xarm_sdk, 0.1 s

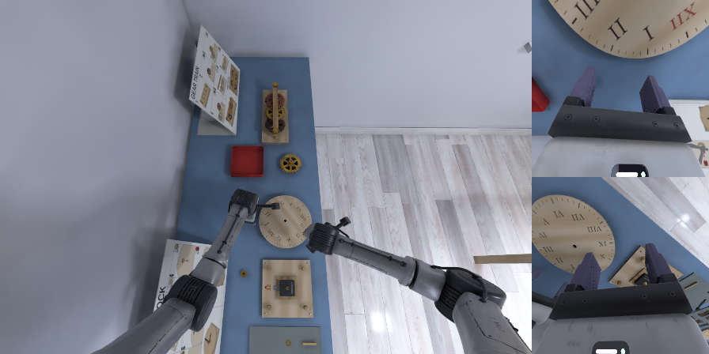R 303 -180 145, 10 -10 -99, -73 -69 0, 71. L 414 54 65, -2 -10 -99, -98 17 0, 70. Base. Head 0 69. Camera 216 0 983, 36 0 -93, 0 -100 0
right.set_servo_cartesian([302.5, -180.1, 145.2, -179.9, -7.9, -46.6])
right.set_gripper_position(640)
left.set_servo_cartesian([413.7, 53.6, 65.0, 179.9, -5.9, -100.0])
left.set_gripper_position(633)
base.move(0.0, 0.0, 0.0)
head.move(0.0, 68.8)

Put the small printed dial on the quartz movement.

right.set_servo_cartesian([320.8, -190.6, 142.8, -180.0, -4.1, -62.1])
left.set_servo_cartesian([413.7, 53.7, 65.0, 179.9, -5.9, -99.9])
base.move(-0.2, 0.0, 0.0)
